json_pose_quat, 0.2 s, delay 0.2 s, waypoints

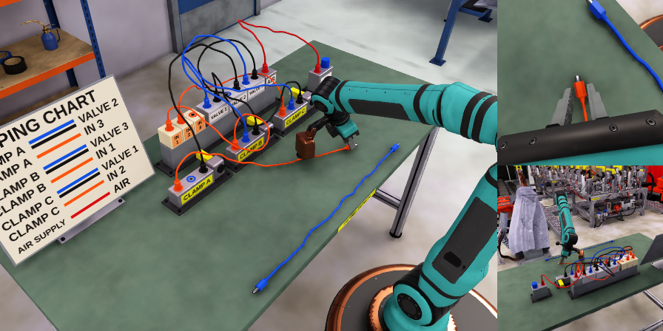R 478 -159 29, -17 -41 -90, -93 37 0, 24. Base. Camera -70 816 908, 53 -51 -67, -70 -72 0
{"arm": {"position": [0.478, -0.159, 0.029], "rotation": [0.187, 0.545, -0.807, 0.125], "gripper": 0.024}, "base": [0.000, 0.000, 0.000]}

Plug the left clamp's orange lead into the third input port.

{"arm": {"position": [0.478, -0.159, 0.018], "rotation": [0.186, 0.546, -0.807, 0.125]}}
